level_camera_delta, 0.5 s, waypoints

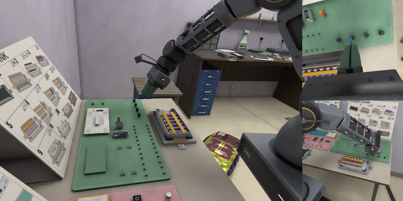R 11 300 678, -48 87 -11, -22 0 97, 1. Base. Camera 1192, 4 44 90, 100 -9 0

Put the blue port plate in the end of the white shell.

R585518488500500499499 B500500500
